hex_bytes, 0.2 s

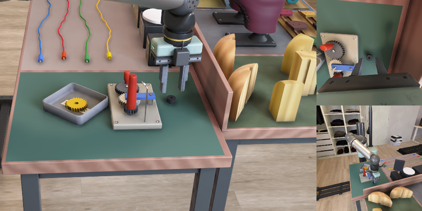R 82 596 1048, 0 100 0, 95 0 30, 36. Camera 642, 4 53 85, 100 -8 0

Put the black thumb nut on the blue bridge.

7F88087FB8027FB7DCAC5
